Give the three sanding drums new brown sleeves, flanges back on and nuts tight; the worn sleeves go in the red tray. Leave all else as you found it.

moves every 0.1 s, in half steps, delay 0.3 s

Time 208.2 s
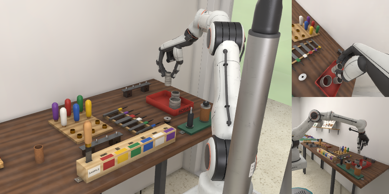C524 R529631618499600499415499553023t522544676i534588678m509588677r486561579l469559572e559560500

R497528507
R500514500
hold
hold
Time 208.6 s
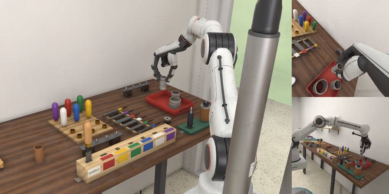C524 R525640626499600500414499552023t522544676i534588678m509588677r486561579l469559572e557570510

hold
hold
hold
hold
hold
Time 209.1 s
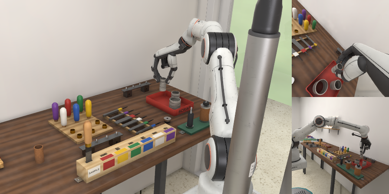C524 R525641626498600501415498552023t522544676i534588678m509588677r486561579l469559572e557570510

R499496496
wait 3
R502506498
R502516498
R501534496
R501546496
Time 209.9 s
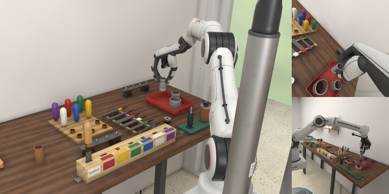C524 R525641626498600501415498552023t522544676i534588678m509588677r486561579l469559572e557570509

R502556498
R502558498
R502552498
R500540498
